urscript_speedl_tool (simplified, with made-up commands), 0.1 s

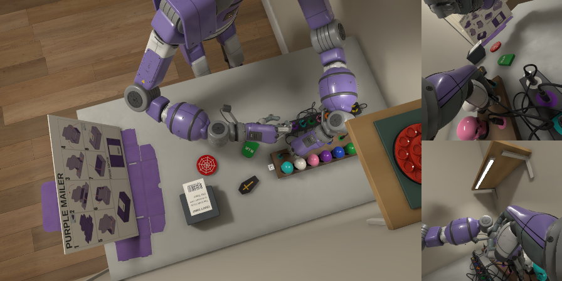R 246 963 300, 77 39 50, 64 -54 -55, 11, tips 18 29 106, 18 65 108, 6 44 74, -10 40 66. L 321 1134 231, -2 99 -15, 91 8 41, 0, tips 13 -39 124, 16 -57 126, 7 -44 63, -10 -43 56. Base. Camera 1181, 1 97 23, 100 -1 0

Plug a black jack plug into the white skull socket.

right: speedl(in_tool([0.000, 0.000, 0.000, 0.00, 0.00, 0.00]), a=5)
right: rq_move(226)
right: set_thumb([0.000, 0.000, 0.000])
right: set_index([0.000, 0.000, 0.000])
right: set_middle([0.000, 0.000, 0.000])
right: set_ring([0.000, 0.000, 0.000])
left: speedl(in_tool([0.005, 0.003, -0.009, 0.00, 0.00, 0.00]), a=5)
left: rq_move(255)
left: set_thumb([0.000, 0.000, 0.000])
left: set_index([-0.005, -0.001, 0.009])
left: set_middle([0.000, -0.010, 0.001])
left: set_ring([0.000, 0.000, 0.000])
set_base([0.000, 0.000, 0.00])
